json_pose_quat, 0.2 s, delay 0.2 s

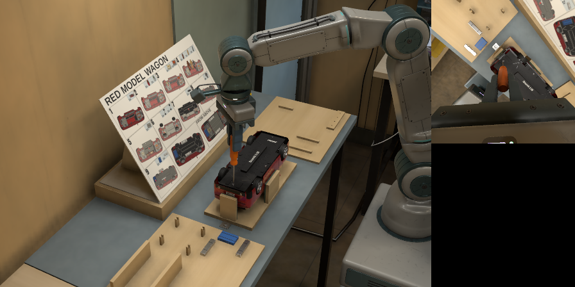R 452 238 226, 1 0 -100, 78 -63 1, 17. Camera -48 1219 983, 40 -72 -57, -88 -48 -2
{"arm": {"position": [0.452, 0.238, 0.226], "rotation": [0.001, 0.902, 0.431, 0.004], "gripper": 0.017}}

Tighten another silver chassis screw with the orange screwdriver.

{"arm": {"position": [0.454, 0.238, 0.226], "rotation": [0.003, 0.590, 0.807, 0.004], "gripper": 0.000}}
